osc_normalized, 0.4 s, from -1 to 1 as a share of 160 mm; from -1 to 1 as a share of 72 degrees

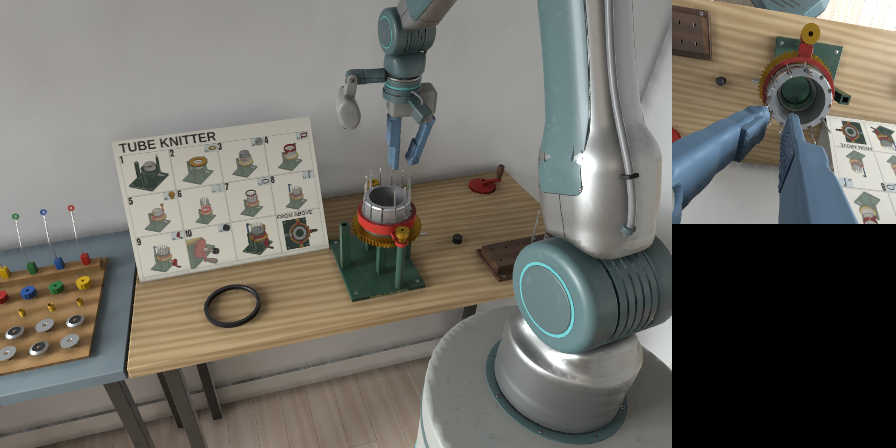R 477 179 250, 3 1 -100, -13 99 0, 17. Base. Camera -370 258 727, 80 4 -60, 4 -100 -3

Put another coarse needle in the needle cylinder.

[0.026, -0.572, -0.118, 0.002, 0.016, 0.402, 0.62, 0.000, 0.000, 0.000]
